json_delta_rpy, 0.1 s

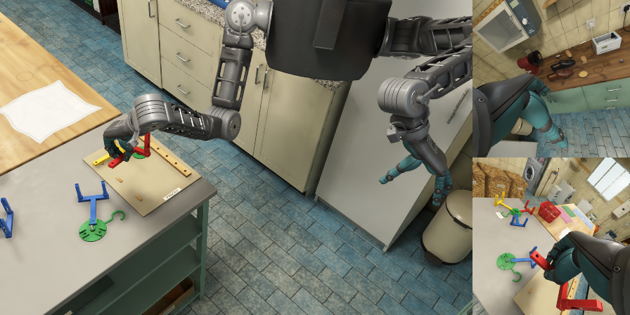R 446 -517 279, -3 1 -100, -30 -95 0, 11, tips 15 33 124, 24 59 125, 6 59 126, -10 42 56. L 590 191 467, 5 -9 -99, -24 -97 7, 96, tips 15 12 123, 21 -106 124, 4 -106 125, -13 -107 122. Base. Camera 1234 -164 1149, -70 -3 -72, -13 99 8

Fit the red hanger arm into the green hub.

{"right": {"grip": 0.00, "middle": {"middle_x": 0.5, "middle_y": -1.0, "middle_z": -0.7}, "ring": {"ring_x": 0.0, "ring_y": 1.4, "ring_z": -0.7}}, "base": {"forward": -18.4, "left": -23.1, "turn_left": 3.2}}
